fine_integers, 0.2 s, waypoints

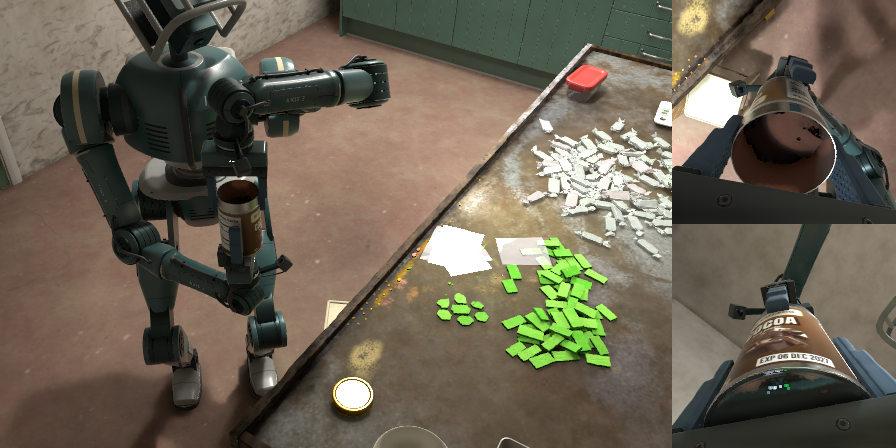R 432 86 306, -1 0 100, -98 18 -1, 92. L 430 89 339, -1 -1 -100, -14 -99 1, 76. Camera 1391 68 1060, -76 16 -63, 19 98 2
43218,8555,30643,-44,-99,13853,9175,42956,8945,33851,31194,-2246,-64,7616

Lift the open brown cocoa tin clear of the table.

43163,8532,30626,-65,-93,13857,3623,42944,8952,33972,31193,-2247,-62,6664
